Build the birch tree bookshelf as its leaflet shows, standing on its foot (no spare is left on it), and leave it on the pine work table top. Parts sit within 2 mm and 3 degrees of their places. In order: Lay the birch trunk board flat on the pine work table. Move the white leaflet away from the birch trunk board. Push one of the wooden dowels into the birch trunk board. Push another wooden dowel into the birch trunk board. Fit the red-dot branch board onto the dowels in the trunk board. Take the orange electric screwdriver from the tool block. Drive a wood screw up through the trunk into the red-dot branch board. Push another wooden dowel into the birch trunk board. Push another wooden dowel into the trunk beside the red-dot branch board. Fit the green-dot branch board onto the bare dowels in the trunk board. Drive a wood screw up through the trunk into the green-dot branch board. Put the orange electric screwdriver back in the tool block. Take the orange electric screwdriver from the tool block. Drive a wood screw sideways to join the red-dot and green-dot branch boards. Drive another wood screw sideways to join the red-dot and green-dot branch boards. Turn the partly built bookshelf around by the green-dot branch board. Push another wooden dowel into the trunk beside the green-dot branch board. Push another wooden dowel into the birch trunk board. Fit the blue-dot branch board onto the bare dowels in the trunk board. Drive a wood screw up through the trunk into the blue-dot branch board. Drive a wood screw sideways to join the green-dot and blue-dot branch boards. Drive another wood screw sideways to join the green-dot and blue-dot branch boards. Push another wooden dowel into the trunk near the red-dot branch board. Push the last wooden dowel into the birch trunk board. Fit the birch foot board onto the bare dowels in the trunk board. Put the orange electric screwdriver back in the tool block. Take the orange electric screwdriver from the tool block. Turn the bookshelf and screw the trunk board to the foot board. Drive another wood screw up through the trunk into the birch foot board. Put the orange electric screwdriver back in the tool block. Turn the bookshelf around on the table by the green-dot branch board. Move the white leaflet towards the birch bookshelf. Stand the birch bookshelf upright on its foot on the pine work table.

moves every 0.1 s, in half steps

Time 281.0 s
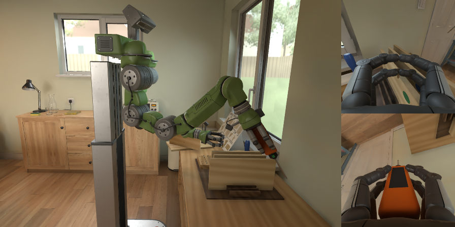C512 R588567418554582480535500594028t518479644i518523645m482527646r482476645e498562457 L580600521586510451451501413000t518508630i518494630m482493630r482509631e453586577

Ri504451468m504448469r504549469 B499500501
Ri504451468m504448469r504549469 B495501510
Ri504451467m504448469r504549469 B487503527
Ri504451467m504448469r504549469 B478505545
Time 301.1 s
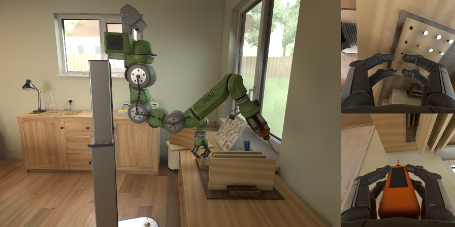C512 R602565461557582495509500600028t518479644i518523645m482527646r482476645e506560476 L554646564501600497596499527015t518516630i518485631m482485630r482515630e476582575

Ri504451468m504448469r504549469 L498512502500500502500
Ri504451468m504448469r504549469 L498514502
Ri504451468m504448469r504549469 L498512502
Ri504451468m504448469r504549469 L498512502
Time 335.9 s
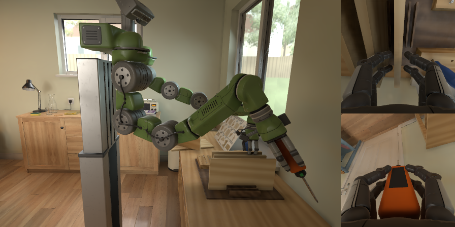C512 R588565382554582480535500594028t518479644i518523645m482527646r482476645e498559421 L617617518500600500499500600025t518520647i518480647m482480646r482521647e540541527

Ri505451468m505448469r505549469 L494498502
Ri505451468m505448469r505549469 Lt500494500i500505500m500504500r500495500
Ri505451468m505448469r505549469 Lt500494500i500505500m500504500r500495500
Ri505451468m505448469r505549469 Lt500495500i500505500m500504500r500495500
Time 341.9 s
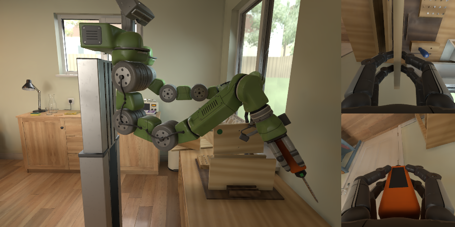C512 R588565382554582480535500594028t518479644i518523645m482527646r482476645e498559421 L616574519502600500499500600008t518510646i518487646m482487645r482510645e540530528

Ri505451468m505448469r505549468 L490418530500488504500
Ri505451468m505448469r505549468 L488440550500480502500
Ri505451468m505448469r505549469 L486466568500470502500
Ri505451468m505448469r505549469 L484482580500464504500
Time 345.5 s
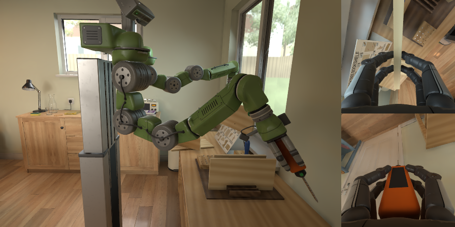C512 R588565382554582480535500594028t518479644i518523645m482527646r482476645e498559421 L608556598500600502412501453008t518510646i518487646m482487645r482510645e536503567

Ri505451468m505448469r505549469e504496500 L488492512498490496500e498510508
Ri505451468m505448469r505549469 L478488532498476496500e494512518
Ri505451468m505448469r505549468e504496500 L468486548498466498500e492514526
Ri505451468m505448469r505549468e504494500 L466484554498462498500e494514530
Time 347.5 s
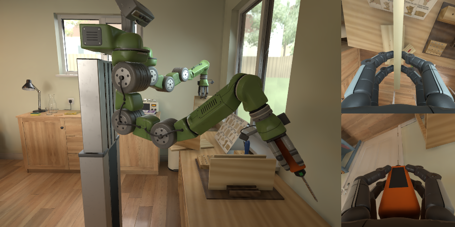C512 R588565383554582480535500594028t518479644i518523645m482527646r482476645e497557422 L567553656501600502523502403008t518510646i518487646m482487645r482510645e516506597

Ri505451468m505448469r505549469e502494500 L454502536500464498500e482524520
Ri505451468m505448469r505549469e502494500 L456506530502464496500e480524514
Ri505451468m505448469r505549468 L458508526502462496500
Ri505451468m505448469r505549468 L458510522500462496500
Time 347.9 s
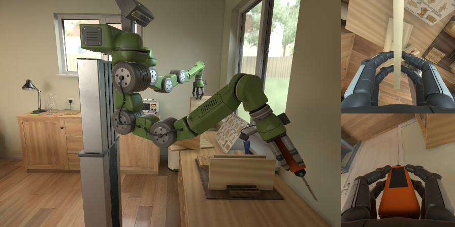C512 R588565383554582480535500594028t518479644i518523645m482527646r482476645e497557422 L560555662501600502545502411008t518510646i518487646m482487645r482510645e512510600

Ri505451468m505448469r505549468 L458510518502462496500
Ri505451468m505448469r505549469 L460510514502462496500
Ri505451468m505448469r505549469 L460512508502462496500
Ri505451468m505448469r505549468 L462514506502462496500
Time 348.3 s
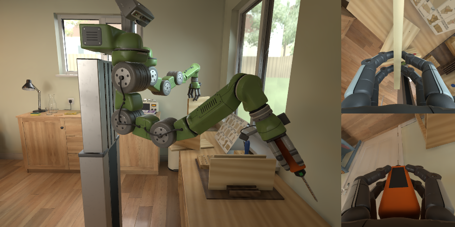C512 R588565383554582480535500594028t518479644i518523645m482527646r482476645e497557422 L551559666502600503571501429008t518510646i518487646m482487645r482510645e507512601

Ri505451468m505448469r505549468 L464520504500464498500
Ri505451468m505448469r505549468 L468524502500468498500
Ri505451468m505448469r505549469 L474536500502476498500
Ri505451468m505448469r505549469 L482550498502486498500
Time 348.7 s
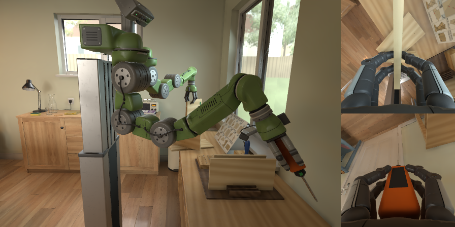C512 R588565383554582480535500594028t518479644i518523645m482527646r482476645e497557422 L545567667502600503584500446008t518510646i518487646m482487645r482510645e503517600

Ri505451468m505448469r505549468 L492562498502492498500
Ri505451468m505448469r505549468 L496568498
Ri505451468m505448469r505549468 L498572498
Ri505451468m505448469r505549469 L498574496
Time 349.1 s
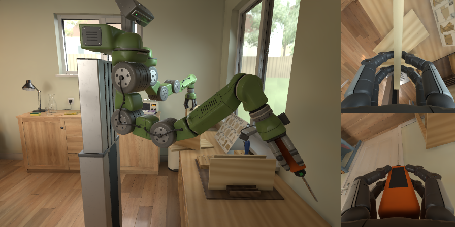C512 R588565383554582480535500594028t518479644i518523645m482527646r482476645e497557422 L545583667502600503585500448008t518510646i518487646m482487645r482510645e502527600

Ri505451468m505448469r505549469 L496574496
Ri505451468m505448469r505549468 L496574498
Ri505451468m505448469r505549468 L498572498
Ri505451468m505448469r505549468 L498566498
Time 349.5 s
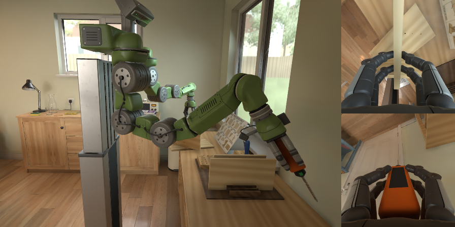C512 R588565383554582480535500594028t518479644i518523645m482527646r482476645e497557422 L544599666502600502585500448008t518510646i518487646m482487645r482510645e502535599

Ri505451468m505448469r505549469 L498552498
Ri505451468m505448469r505549469 L498534498
Ri505451468m505448469r505549468 L498516498i500550457
Ri505451468m505448469r505549468
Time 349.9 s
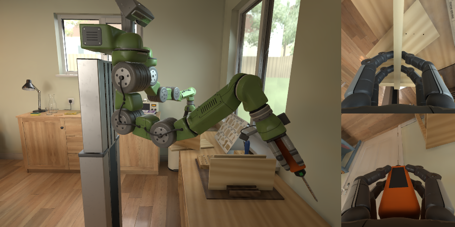C512 R588565383554582480535500594028t518479644i518523645m482527646r482476645e497557422 L544607666502600503585500448008t518510646i518487646m482487645r482510645e502539599

Ri505451468m505448469r505549468 L498494498504500498500
Ri505451468m505448469r505549469
Ri505451468m505448469r505549469 L498494498504500498500
Ri505451468m505448469r505549468 L498496496
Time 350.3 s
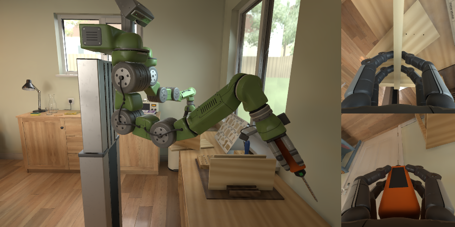C512 R588565382554582480535500594028t518479644i518523645m482527646r482476645e497557422 L544607666502600504585500448008t518510646i518487646m482487645r482510645e502540599

Ri505451468m505448469r505549468e502496500 L496496492e500516494
Ri505451468m505448469r505549468 L496498488e500518494
Ri505451468m505448469r505549469 L494500486e498516492
Ri505451468m505448469r505549469 L494500486502502498500e498514492
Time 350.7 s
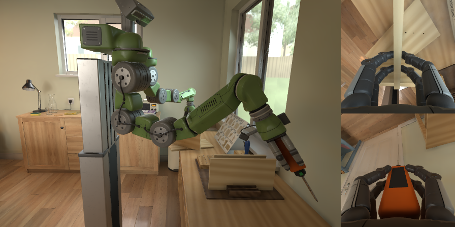C512 R588565383554582480534500594028t518479644i518523645m482527646r482476645e496556422 L544608664502600504585500448008t518510646i518487646m482487645r482510645e501543597

Ri505451468m505448469r505549468 L492500486e498514492
Ri505451468m505448469r505549468 L494500486e498514492
Ri505451468m505448469r505549468 L494502488502500500500e500512494
Ri505451468m505448469r505549469 L496506492e502510498
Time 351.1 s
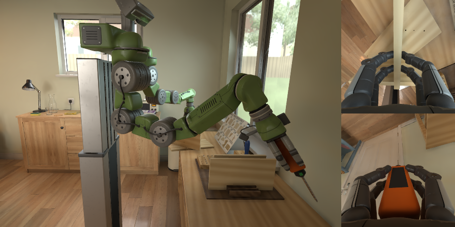C512 R588565382554582480535500594028t518479644i518523645m482527646r482476645e496556422 L543610662501600503585500447008t518510646i518487646m482487645r482510645e500545595

Ri505451468m505448469r505549469 L496504496e502506500
Ri505451468m505448469r505549468 L498504496e502506500
Ri505451468m505448469r505549468 L496504496502500498500e502506500
Ri505451468m505448469r505549468 L496506498e502506502
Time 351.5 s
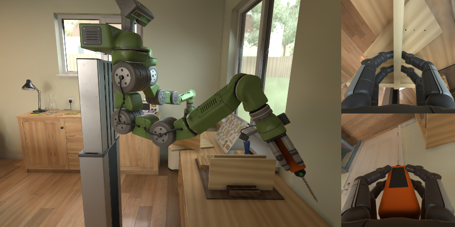C512 R588565382554582480535500594028t518479644i518523645m482527646r482476645e496556422 L543611662502600503585500447008t518510646i518487646m482487645r482510645e500546595

Ri505451468m505448469r505549469 L496508498e502506502
Ri505451468m505448469r505549469 L498512498e502508500
Ri505451468m505448469r505549468 L498514498e502508500
Ri505451468m505448469r505549468e502498500 L498516498e502510500
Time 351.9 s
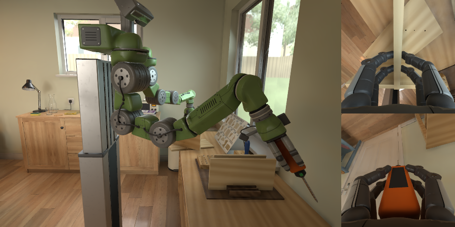C512 R588565382554582480535500594028t518479644i518523645m482527646r482476645e496556422 L543612662502600504585500447008t518510646i518487646m482487645r482510645e500546595

Ri505451468m505448469r505549468 Le500510500
Ri505451468m505448469r505549469 L496514498
Ri505451468m505448469r505549469 L496514498
Ri505451468m505448469r505549468
Ri505451468m505448469r505549468 Lt500465477m500547464
Ri505451468m505448469r505549468
Ri505451468m505448469r505549469 L498516498
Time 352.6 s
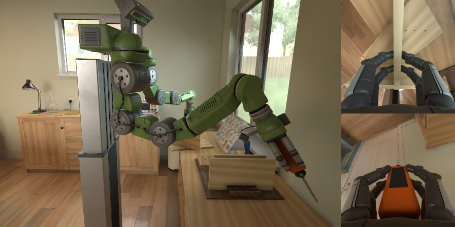C512 R588565382554582480535500594028t518479644i518523645m482527646r482476645e496556422 L543612662502600504585500447008t518510646i518487646m482487645r482510645e500546595

Ri505451468m505448469r505549469 L498522498
Ri505451468m505448469r505549468 L498526498
Ri505451468m505448469r505549468 L498530498
Ri505451468m505448469r505549468 L498536498
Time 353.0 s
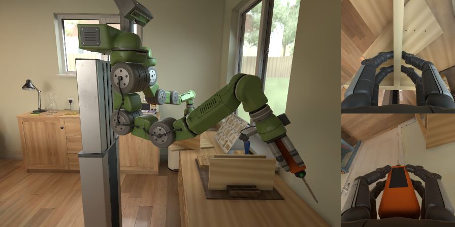C512 R588565381554582480535500594028t518479644i518523645m482527646r482476645e496556422 L543613662502600504585500447008t518510646i518487646m482487645r482510645e501546595

Ri505451468m505448469r505549469 L498542498t500464475i500549461r500454463
Ri505451468m505448469r505549469 L498546498
Ri505451468m505448469r505549468 L498550498
Ri505451468m505448469r505549468 L498552498
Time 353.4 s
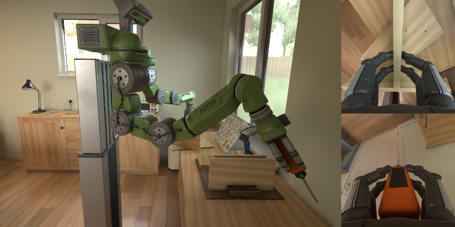C512 R588565381554582481534500594028t518479644i518523645m482527646r482476645e497556422 L543614662502600505585501447008t518510646i518486646m482487645r482510644e501547596

Ri505451468m505448469r505549468 L498556498
Ri505451468m505448469r505549468 L498558498
Ri505451468m505448469r505549469 L498558498
Ri505451468m505448469r505549469 L498560500
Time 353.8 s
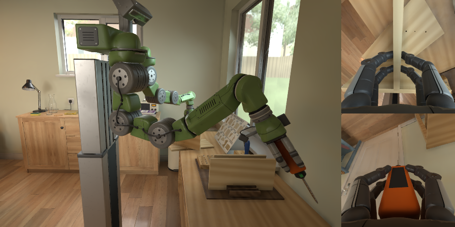C512 R587565381554582481535499594028t518479644i518523645m482527646r482476645e496556422 L544615662503600506585501447008t518510646i518486646m482486644r482510644e501547596

Ri505451468m505448469r505549468 L500564504
Ri505451468m505448469r505549468 L502564506
Ri505451468m505448469r505549468
Ri505451468m505448469r505549468 L498562498
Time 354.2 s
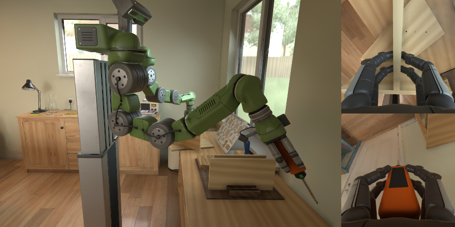C512 R587565380554582481535499594028t518479644i518523645m482527646r482476645e496556422 L544615663503600506585501447008t518510645i518486646m482486644r482510644e502546597

Ri505451468m505448469r505549468 L492562490
Ri505451468m505448469r505549469 L492562488
Ri505451468m505448469r505549469
Ri505451468m505448469r505549468 L496560496
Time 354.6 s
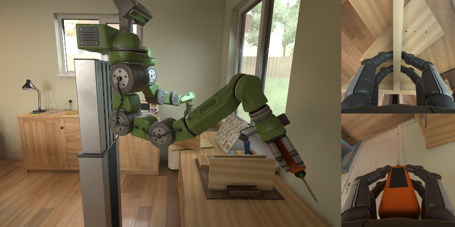C512 R588565381554582481534500594028t518479644i518523645m482527646r482476645e497556422 L543615662503600506585501447008t518510645i518486646m482486644r482510644e501548595

Ri505451468m505448469r505549468 L500560504
Ri505451468m505448469r505549468 L502560506
Ri505451468m505448469r505549468 L502560506
Ri505451468m505448469r505549468 L498560500
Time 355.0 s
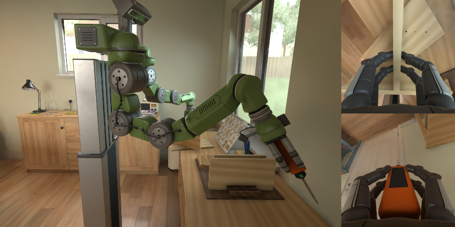C512 R587565380554582481535499594028t518479644i518523645m482527646r482476645e496556422 L544615662503600506585501447008t518510645i518486646m482486644r482510644e502546597

Ri505451468m505448469r505549469 L494560492
Ri505451468m505448469r505549469 L492560488
Ri505451468m505448469r505549468
Ri505451468m505448469r505549468 L494560492
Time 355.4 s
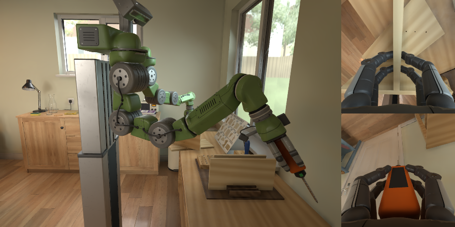C512 R588565381554582481534500594028t518479644i518523645m482527646r482476645e497556422 L543616662503600506585501447008t518510645i518486646m482486644r482510644e501548595

Ri505451468m505448469r505549468 L496560498
Ri505451468m505448469r505549468 L498560500
Ri505451468m505448469r505549469
Ri505451468m505448469r505549469
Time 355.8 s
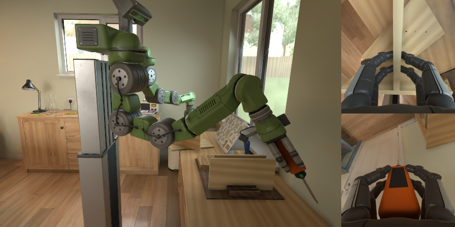C512 R587565381554582481535499594028t518479644i518523645m482527646r482476645e497556422 L543616662503600506585501447008t518510645i518486646m482486644r482510644e501547596

Ri505451468m505448469r505549468
Ri505451468m505448469r505549468
Ri505451468m505448469r505549468
Ri505451468m505448469r505549468
Ri505451468m505448469r505549469 L496554498
Ri505451468m505448469r505549469 L496548498
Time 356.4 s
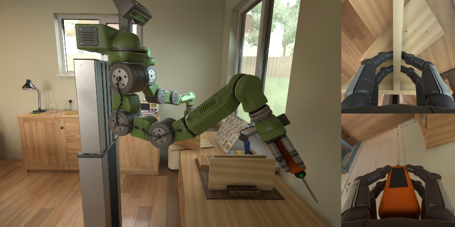C512 R587565381554582481535500594028t518479644i518523645m482527646r482476645e496556422 L543616662503600506585501447008t518510646i518486646m482486645r482510644e501547596

Ri505451468m505448469r505549468 L496540500496500500500
Ri505451468m505448469r505549468 L494528500498500500500
Ri505451468m505448469r505549468 L494518502500500500500
Ri505451468m505448469r505549468 L494508502
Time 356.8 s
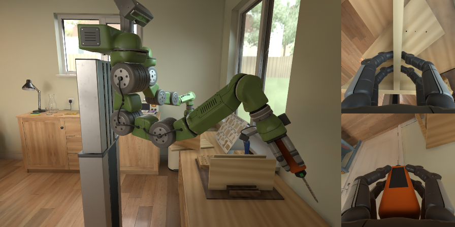C512 R588565382554582480535500594028t518479644i518523645m482527646r482476645e497556422 L543615662503600506585501447008t518510646i518486646m482486645r482510644e500548595

Ri505451468m505448469r505549469 L494500502500502498500
Ri505451468m505448469r505549469 L492494504502506498500
Ri505451468m505448469r505549468 L490492504502512498500
Ri505451468m505448469r505549468 L488490504502520498500
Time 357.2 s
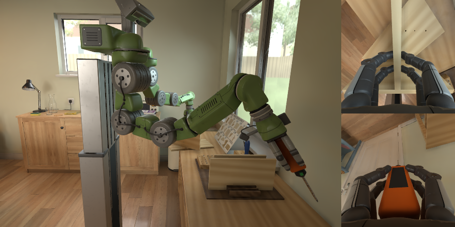C512 R589565382554582480535500594028t518479644i518523645m482527646r482476645e496556422 L543615663503600505583500444008t518510646i518486646m482487645r482511645e499549594

Ri505451468m505448469r505549468 L484490502502530498500
Ri505451468m505448469r505549468 L482490502502536498500
Ri505451468m505448469r505549468 L482490500502538500500
Ri505451468m505448469r505549469 L486490500504538498500i500550460r500453461
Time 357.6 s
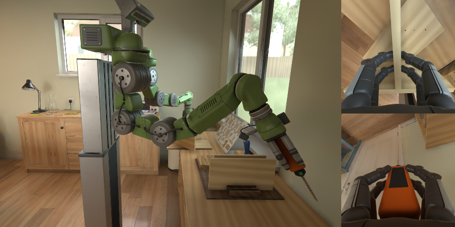C512 R588565383554582480535500594028t518479644i518523645m482527646r482476645e496556422 L540615663504600504566500425008t519509646i518486646m482488645r482512645e497550594

Ri505451468m505448469r505549469 L486490500504538498500
Ri505451468m505448469r505549468 L486490498502540498500
Ri505451468m505448469r505549468 L486490498502540498500
Ri505451468m505448469r505549468 L486492500502538498500
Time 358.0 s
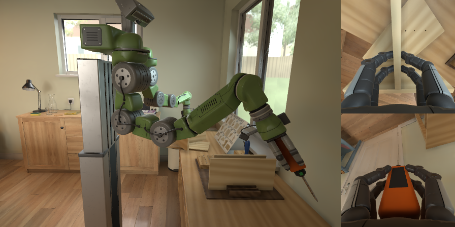C512 R588565383554582480535500594028t518479644i518523645m482527646r482476645e496556422 L537615663506600503543501410008t519510646i518486646m482488645r482511645e495551593

Ri505451468m505448469r505549468 L486492500502536498500
Ri505451468m505448469r505549468 L488492498502534498500e496506504
Ri505451468m505448469r505549468 L488492498502532498500e496506504
Ri505451468m505448469r505549469e504498500 L490494498500524498500e500506504
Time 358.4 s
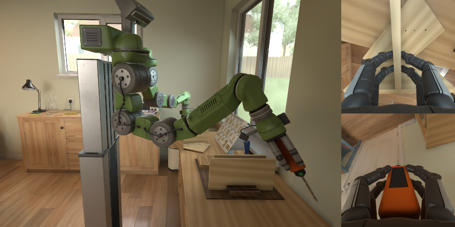C512 R588565383554582480535500594028t518479644i518523645m482527646r482476645e496556422 L536615663506600502522501402008t519510646i518486647m482488645r482512645e494553594

Ri505451468m505448469r505549469 L492496498500516498500e500502504
Ri505451468m505448469r505549468e502496500 L496498498t500466477i500549463m500545467r500454465e502504502
Ri505451468m505448469r505549468 L496502498500504500500t500482491i500528486m500525488r500474487
Ri505451468m505448469r505549468 Lt500501500i500501500m500500501r500499500
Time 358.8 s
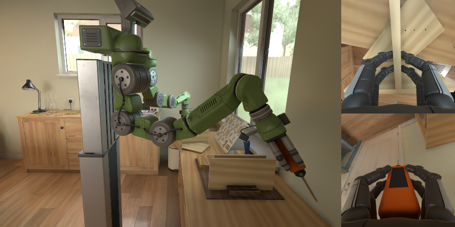C512 R588565382554582480535500594028t518479644i518523645m482527646r482476645e496556422 L535615663506600502518501402009t519510646i518485647m482488645r482512645e494553594

Ri505451468m505448469r505549468 Li500499500m500499500r500501500
Ri505451468m505448469r505549468 Lt500501500i500499500m500499500
Ri505451468m505448469r505549468 Lt500501499i500499499m500498499r500500499
Ri505451468m505448469r505549469 Lt500503499i500498499m500497499r500501499
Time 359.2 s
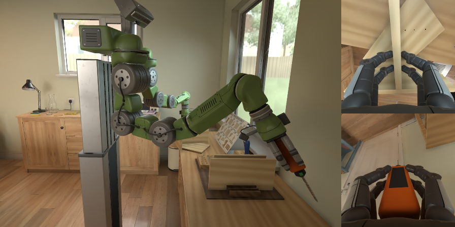C512 R588565382554582480535500594028t518479644i518523645m482527646r482476645e496556422 L535615663506600501517500401014t519513646i518483647m482485646r482515646e494553594

Ri505451468m505448469r505549469 Lt500511500i500492499m500490500r500509500
Ri505451468m505448469r505549468 Lm500491501r500510501
Ri505451468m505448469r505549468 L498498498i500495500m500494501
Ri505451468m505448469r505549468 Lr500503501
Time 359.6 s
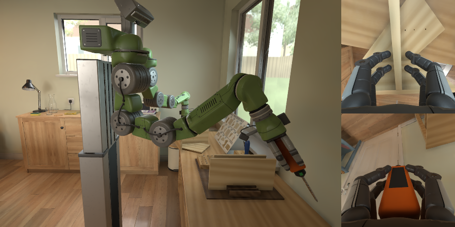C512 R588565382554582480535500594028t518479644i518523645m482527646r482476645e496556422 L535616663506600501517500401031t519523646i518476646m482477646r482524646e494553594

Ri505451468m505448469r505549468 L498492498i500501500
Ri505451468m505448469r505549468 L498482498r500499500
Ri505451468m505448469r505549468 L496474498
Ri505451468m505448469r505549469 L496468498
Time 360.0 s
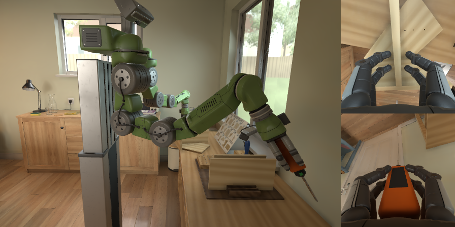C512 R588565382554582480535500594028t518479644i518523645m482527646r482476645e496556422 L535612663506600502516501401031t519523646i518477646m482477646r482523646e494552594

Ri505451468m505448469r505549469 L494466498
Ri505451468m505448469r505549468 L496468498
Ri505451468m505448469r505549468 L496476498
Ri505451468m505448469r505549468 L496484498
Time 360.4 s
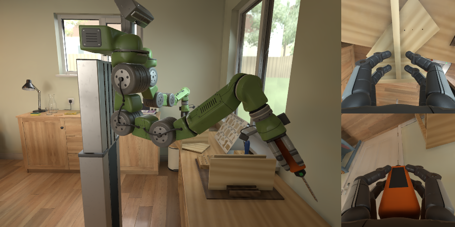C512 R588565382554582480535500594028t518479644i518523645m482527646r482476645e496556422 L535606663506600502516501401030t519523646i518477646m482477646r482523646e494550594

Ri505451468m505448469r505549468 L498490498
Ri505451468m505448469r505549468
Ri505451468m505448469r505549468
Ri505451468m505448469r505549468 L496498498
Ri505451468m505448469r505549468
R498504500i505451468m505448469r505549468 L502494492502506500500
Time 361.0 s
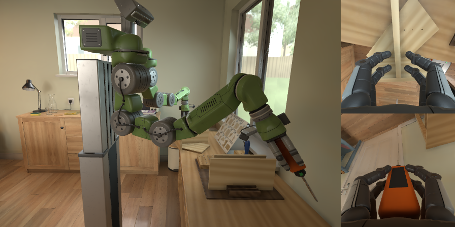C512 R588565382554582480535500594028t518479644i518523645m482527646r482476645e496556422 L534606663506600501517500401030t519523646i518477646m482477646r482523646e494550594

R500514502i505451468m505448469r505549469 L510488482508514500500
R502520502i505451468m505448469r505549468 L516480470512522502500
R502518502i505451468m505448469r505549468 L522476462514530502500
R500512500i505451468m505448469r505549468 L524474460516534504500
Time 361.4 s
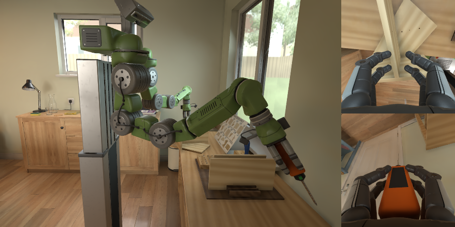C512 R589569383554582480535500594028t518479644i518523645m482527646r482476645e496558423 L538602658506599508501508400030t519523646i518477646m482477646r482523646e494553588

Ri505451468m505448469r505549468 L526476460516534504500
Ri505451468m505448469r505549468 L526474460516534504500
Ri505451468m505448469r505549468 L524474460516534502500
Ri505451468m505448469r505549469 L524476460516534502500
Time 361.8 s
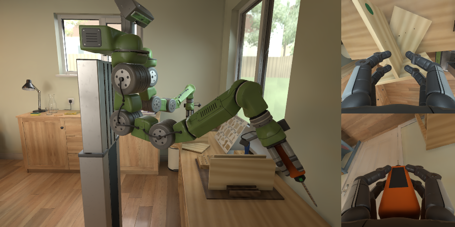C512 R589570383554582480535500594028t518479644i518523645m482527646r482476645e495558423 L544597650507598519476520405030t519523646i518477646m482477646r482523646e495558579

Ri505451468m505448469r505549469 L524476460518534504500
Ri505451468m505448469r505549468 L526476460518534504500
Ri505451468m505448469r505549468 L526474460516534504500
Ri505451468m505448469r505549468 L526476460516534504500
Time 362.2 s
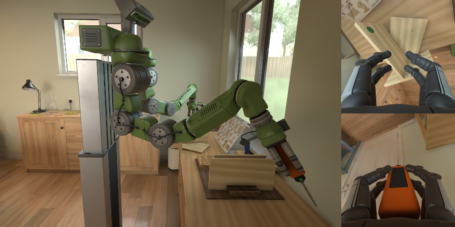C512 R589570383554582480535500594028t518479644i518523645m482527646r482476645e496558423 L550592642510595530453531417030t519523646i518477646m482477646r482523646e495562571

Ri505451468m505448469r505549468 L524476460516534502500
Ri505451468m505448469r505549468 L524476460516534502500
Ri505451468m505448469r505549468 L524474462516534504500
Ri505451468m505448469r505549469 L524476462516534504500
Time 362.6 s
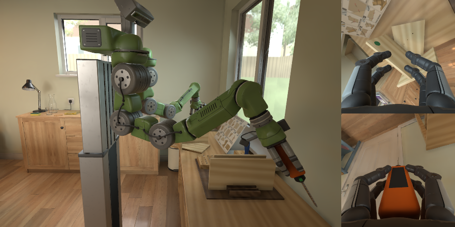C512 R589570383554582480535500594028t518479644i518523645m482527646r482476645e495558423 L556587634517591538434539436030t519523646i518477646m482477646r482523646e494565565

Ri505451468m505448469r505549469 L524476462516534502500
Ri505451468m505448469r505549468 L524476462516534502500
Ri505451468m505448469r505549468 L524474462518536502500
Ri505451468m505448469r505549468 L524476462518534504500
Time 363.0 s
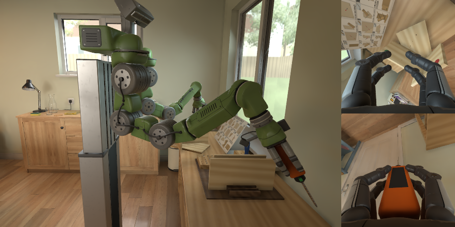C512 R589570383554582480535500594028t518479644i518523645m482527646r482476645e495558423 L562582626525586544419544460030t519523646i518477646m482477646r482523646e493568559

Ri505451468m505448469r505549468 L524476462516534504500
Ri505451468m505448469r505549468 L524476462516534504500
Ri505451468m505448469r505549468 L524476462516534502500
Ri505451468m505448469r505549468 L524476462516534502500
